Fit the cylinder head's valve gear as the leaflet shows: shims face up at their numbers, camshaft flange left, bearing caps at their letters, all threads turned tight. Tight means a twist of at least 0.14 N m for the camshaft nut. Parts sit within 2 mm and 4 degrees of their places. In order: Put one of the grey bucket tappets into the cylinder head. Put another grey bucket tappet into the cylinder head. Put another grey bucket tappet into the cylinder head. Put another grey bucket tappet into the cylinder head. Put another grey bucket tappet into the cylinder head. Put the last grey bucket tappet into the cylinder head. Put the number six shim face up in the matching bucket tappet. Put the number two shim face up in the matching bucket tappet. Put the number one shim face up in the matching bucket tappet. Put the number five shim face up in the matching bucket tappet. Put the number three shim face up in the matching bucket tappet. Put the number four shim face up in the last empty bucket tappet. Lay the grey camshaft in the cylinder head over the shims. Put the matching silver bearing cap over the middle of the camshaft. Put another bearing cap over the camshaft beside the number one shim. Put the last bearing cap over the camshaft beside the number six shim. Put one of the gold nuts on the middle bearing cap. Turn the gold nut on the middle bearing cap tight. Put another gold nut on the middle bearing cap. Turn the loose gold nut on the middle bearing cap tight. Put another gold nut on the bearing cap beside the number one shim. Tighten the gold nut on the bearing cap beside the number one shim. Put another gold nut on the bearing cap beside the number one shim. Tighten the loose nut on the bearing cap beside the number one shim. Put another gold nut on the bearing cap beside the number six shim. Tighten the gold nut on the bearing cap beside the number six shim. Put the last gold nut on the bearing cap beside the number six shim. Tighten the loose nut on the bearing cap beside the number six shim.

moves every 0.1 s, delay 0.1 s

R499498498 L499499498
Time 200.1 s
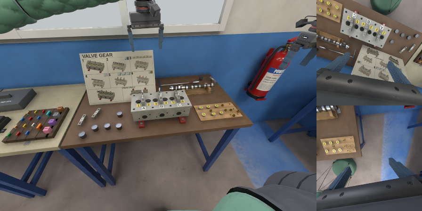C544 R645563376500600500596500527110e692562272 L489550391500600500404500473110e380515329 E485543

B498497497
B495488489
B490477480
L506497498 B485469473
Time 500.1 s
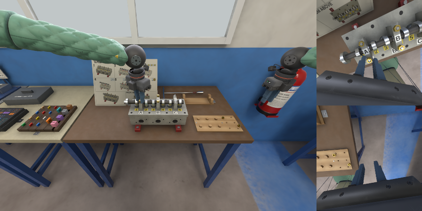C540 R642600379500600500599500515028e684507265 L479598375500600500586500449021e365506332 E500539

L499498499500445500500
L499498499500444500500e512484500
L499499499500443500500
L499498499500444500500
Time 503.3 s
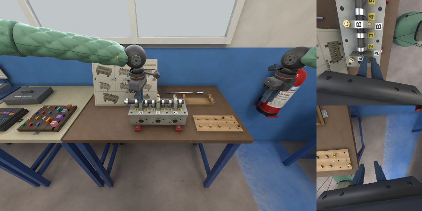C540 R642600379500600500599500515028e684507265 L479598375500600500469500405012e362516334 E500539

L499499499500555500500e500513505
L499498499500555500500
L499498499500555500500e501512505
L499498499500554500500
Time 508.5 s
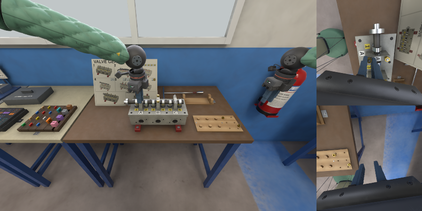C540 R642601379500600500599500515028e684507265 L479598375500600500530500595012e373490328 E500539

L499498499500542500500
L499498499500554500500e493521509
L499498499500556499500
L499498499500555499500e495520508
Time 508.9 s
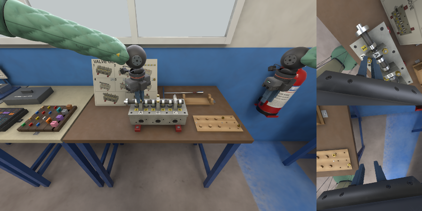C540 R642600379500600500599500515028e684507265 L479598375499600500579501561012e370496329 E500539

L499498499501555499500
L499498499501557500500
L499498499500556500500e497519508
L499498499500555499500
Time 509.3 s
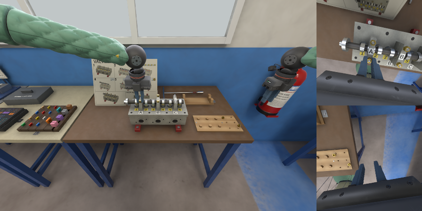C540 R642600379500600500599500515028e684507265 L479598375499600500599501486012e366503331 E500539

L499498499500556499500e498517507
L499498499500555500500
L499498499500555500500e499515507
L499498499500556500500
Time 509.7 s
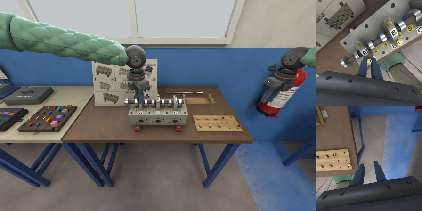C540 R642600379500600500599500515028e684507265 L479598375500600500558500419012e364509332 E500539

L499498499500555500500e499515506
L499498499500557499500
L499498499500556499500e500514505
L499498499500555500500
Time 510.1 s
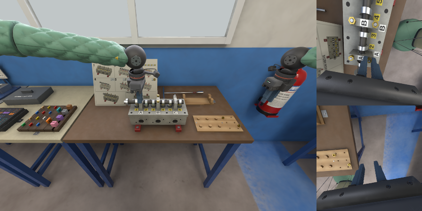C540 R642600379500600500599500515028e684507265 L479598375500600500482500402012e362515333 E500539

L499498499500556500500e502513506
L499498499500556500500
L499498499500556500500e502513506
L499498499500556500500
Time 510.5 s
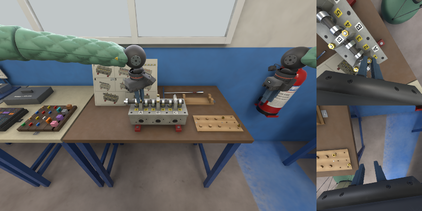C540 R642600379500600500599500515028e684507265 L479598375500600500417500444012e361520334 E500539

L499498499500557500500e501511505
L499498498500556500500
L499498498500556500500e502511505
L499498498500556500500
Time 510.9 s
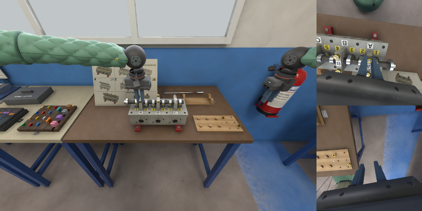C540 R642600379500600500599500515028e684507265 L479598375500600500402500521012e360524335 E500539

L499498498500552500500e503510505
L499498499500534500500
L499498499500513500500
hold
